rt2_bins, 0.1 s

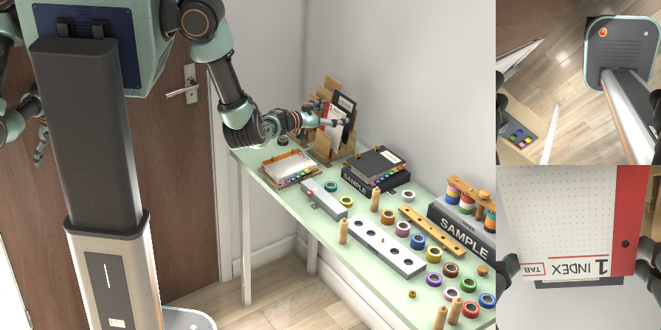R 511 -547 166, 66 -74 -14, 75 67 0, 102, tips 0 -61 145, 12 58 147, -12 58 146. L 140 242 138, -1 1 -100, -2 -100 -1, 126, tips 0 75 145, 12 -74 147, -12 -74 147. Base. Camera -1242 -590 1206, 80 15 -58, 17 -98 -2

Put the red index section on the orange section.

0 128 128 128 128 128 128 58 128 132 129 128 125 128 128 125 128 128 128 128 128 128 128 0 128 128 128 128 128 128 128 128 128 128 128 128
